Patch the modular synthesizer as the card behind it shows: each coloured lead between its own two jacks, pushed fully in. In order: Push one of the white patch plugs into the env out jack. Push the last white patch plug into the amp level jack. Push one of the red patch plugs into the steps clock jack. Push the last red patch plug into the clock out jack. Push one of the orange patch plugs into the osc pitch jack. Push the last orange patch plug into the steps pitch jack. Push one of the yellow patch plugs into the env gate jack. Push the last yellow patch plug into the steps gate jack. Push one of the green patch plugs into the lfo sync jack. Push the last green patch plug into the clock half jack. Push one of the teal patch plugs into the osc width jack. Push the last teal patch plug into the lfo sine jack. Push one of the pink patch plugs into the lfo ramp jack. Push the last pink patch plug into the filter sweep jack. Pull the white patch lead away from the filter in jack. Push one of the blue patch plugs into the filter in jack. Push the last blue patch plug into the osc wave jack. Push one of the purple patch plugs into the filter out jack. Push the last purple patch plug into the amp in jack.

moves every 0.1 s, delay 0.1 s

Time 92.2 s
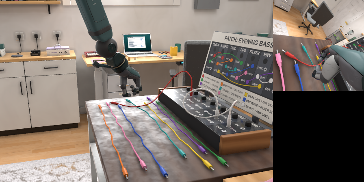C516 R496581502509599492569500572005t517532606i518562607m506543575e441452458

R480503514502499502500
R476503516502499503500
R474505518503499503500
R474507518503499503500
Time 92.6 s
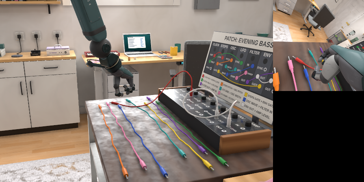C516 R487581508506600494568500573008t517530606i518563608m506543575e439451461

R478515514
R485522510501499502500
R492524506
R498521502
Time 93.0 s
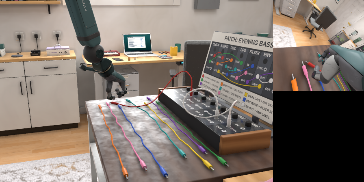C516 R479588513503600497567500574008t517530606i518563608m506543575e437454466

R500515500
R500509500
R500505500
hold
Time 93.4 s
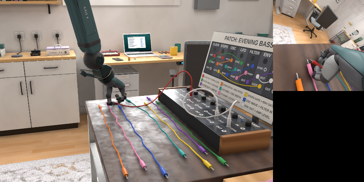C516 R479593513503600497567500574008t517530606i518563608m506543575e439459469

hold
R500502500t501505500i501495500
hold
hold
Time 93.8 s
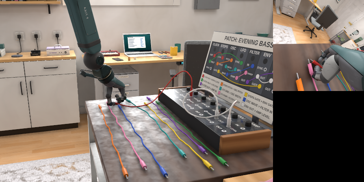C516 R479593513503600497567501574006t517532606i518561608m506543575e439460469

Ri500495500
Ri500495500
Rt500499500i500495500
Rt500501499i500498499m500500499
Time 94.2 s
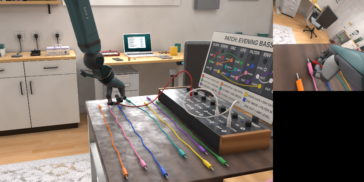C516 R479593513503600497567500574000t518535606i518557608m506543575e439460469

Rt501508495i502493495m500500497
Rt502515491i503488491
Rt502515491i503487490m500500497
Rt502514494i503486492m500500497
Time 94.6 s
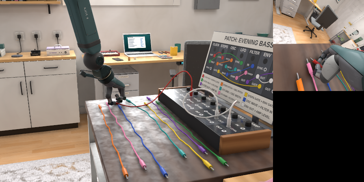C516 R479593513503600497567500574000t518536604i519556607m506543572e439460469

Rt501510497i502490495m500500497
Rt500506499i501493497m500500497
Rt501508497i502491495m500500497
Rt501509495i502489493m500500497
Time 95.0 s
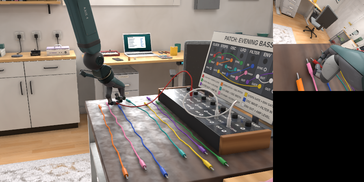C516 R479593513503600497567500574000t518536605i519556608m506543568e439460469

R501501500t501511494i502488492m500500497
R500495500500499499500i501488492m500500497
R500486500500498498500t501508496i498492495m500500497
R501476499500497497500t501503498i498495497
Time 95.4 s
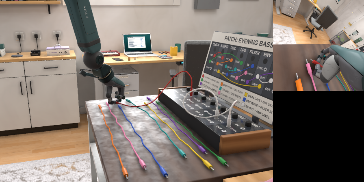C516 R479591513504600497567500575000t517537605i521555608m506544565e438459469

R502469499499495495500t501503499m500501498
R504466497499494494500i501495497
R506464496498493492500i501496497
R508464494497491490500m500501500
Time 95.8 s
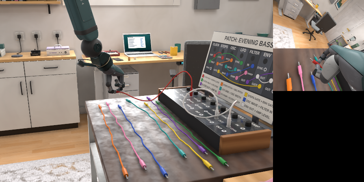C516 R481578512512599496561496579000t518535606i519555608m506544562e434450464

R508467492497490488500
R508474491496489486500
R507482490496489485500
R506489490495489485500
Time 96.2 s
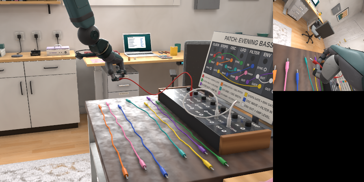C516 R484565509530595495547490588000t518536606i519555608m506545562e430441458

R505493490495490486500
R509494491495490485500
R514495492494491485500
R524494496494492484500
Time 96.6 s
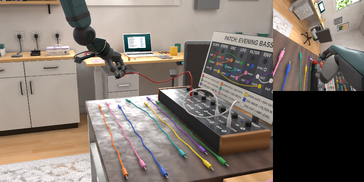C516 R488561506551586495531487594000t518536606i519555608m506545562e429439456

R533493500494493484500
R542492504494494485500
R547492507494496486500t501505498i501495497
R550491510494497488500t501506497i501494496
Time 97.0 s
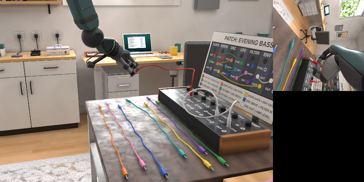C516 R504557506569572494519491598000t518536606i519555608m506545562e433441455

R551492511494497489500t501507497i501493496
R551492511495498490500t501508497i501492495
R550493512496498490500t501509496i502491494
R550494513495498490500i502490494
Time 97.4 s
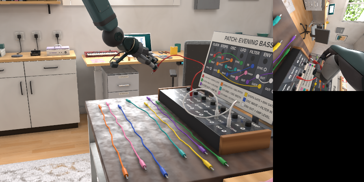C516 R525553511579560491514496599000t518536606i519555608m506545562e439448456

R550497514495498490500t501509496i502489494
R550501513495498490500
R547509512494498490500
R535524510494497491500
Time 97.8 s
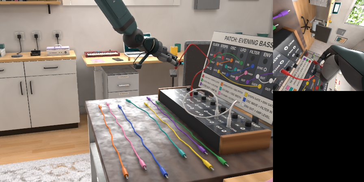C516 R546551516587548489511502599000t518536606i519555608m506545562e447459458

R521537507495497492500
R509539504497498494500
R502533502
R499523501t501508496i502491494
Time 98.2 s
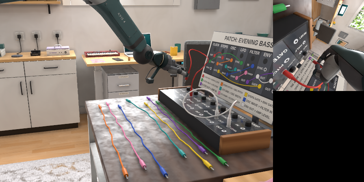C516 R555564519592538490508507599000t518536606i519555608m506545562e454476461

R499514501500500499500t500505498i501494496
R499508500t500503499i501495497
R500504500500500500500
hold
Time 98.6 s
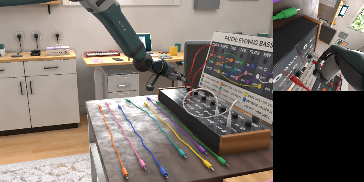C516 R555569519592537490508507599000t518536606i519555608m506545562e455481462

hold
hold
Rt500505498i501494496
Rt501508496i502491494m500500501
hold
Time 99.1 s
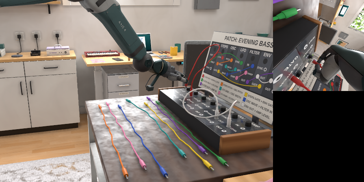C516 R555569519592537490508507599000t518536606i519555608m506545562e455482462

Rt501509496
Ri500491494
hold
hold
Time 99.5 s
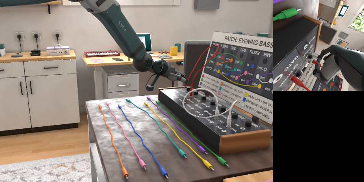C516 R555569519592537490508507599000t518536606i522555608m506545563e455482462

hold
hold
hold
R499502501501499495500
R498502502503499490500
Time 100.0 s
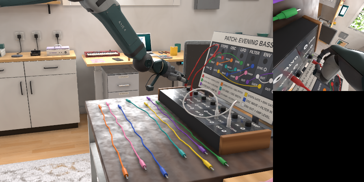C516 R555569519592537490508507599000t518536606i522555608m506545563e455482462

R498502503504498488500t502510495i499489493m500500499
R499501503503499488500t502509496i499490494
R499502502502499491500
R499502501501499495500
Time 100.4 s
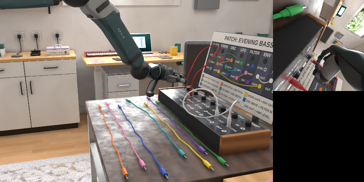C516 R554569520597524493507501600000t518536606i520555608m506545563e455486463

hold
R500501500500500499500
hold
hold
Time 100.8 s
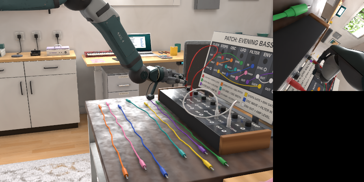C516 R554569520598519494506500600000t519536606i519555608m506545562e455488463

R499502498497500503500
R497504496494500506500
R498504497495500505500
R499505499
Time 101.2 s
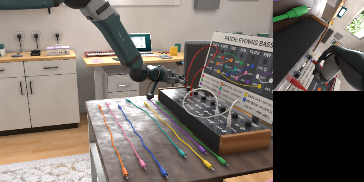C516 R553569519597522493506504600000t519536606i519555608m506545562e455486463

R500505500
R500505500
R499504499
R498503499500500501500
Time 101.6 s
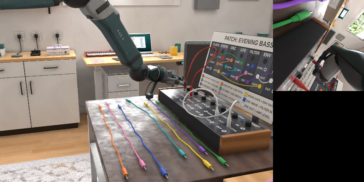C516 R553571519597524493506506600000t519536606i519555608m506545562e455486463

R497503499503501503500
R497503500507502504500
R498503500506502503500
Rt501511495i502489493
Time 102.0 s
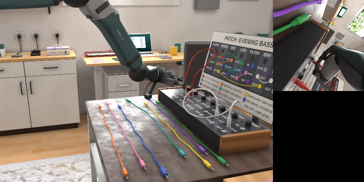C516 R552572519596527493507502600000t519536606i519555608m506545562e455486463

Rt502513493i503487491
R500502500500500501500t502515492i503485490
Rt503517490i504484488
Rt503519489i504482487
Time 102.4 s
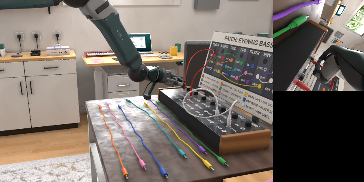C516 R552572519595529493508500600000t518536606i519555608m506545562e455486463

Rt503520487i505481485
R499504500t503521487
R499507500
R499509501
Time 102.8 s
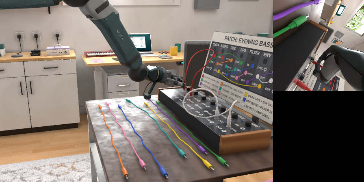C516 R552572518595529492508500600000t518536606i519555608m506545562e455486463

R500510501i505480484
R499509500
R499511500
R500513500
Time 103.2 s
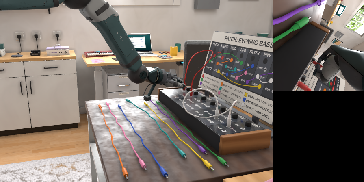C516 R552574519595529493508500600000t517537606i519555608m506545562e455487463

R500514500
R500515500
R499516500t505520486i504480485
R500516500
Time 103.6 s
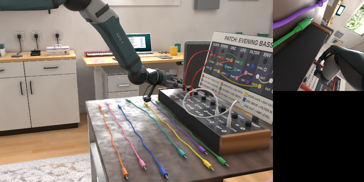C516 R552574519595529493508499600000t515537606i519555608m506545562e455489463

R500515500
hold
hold
R500507500t504511495i502489494
